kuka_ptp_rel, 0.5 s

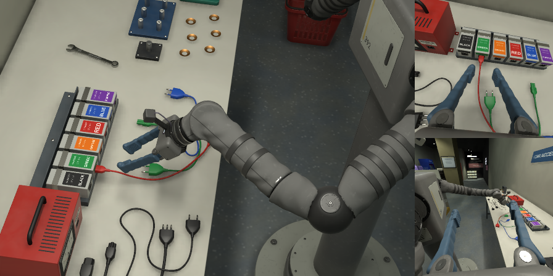R joints 0 33 65 141 -80 111 -60, 248 -285 375, 39 92 -7, 92 -37 15, 124. L joints 64 29 -70 92 -163 70 26, 721 70 83, 70 -25 -67, -34 -94 0, 45. Camera 834 1159 1361, -18 -65 -74, -98 20 6

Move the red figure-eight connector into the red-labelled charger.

L: PTP_REL {A1 0.14, A2 -1.05, A3 -0.53, A4 -2.09, A5 0.01, A6 -0.97, A7 0.28}
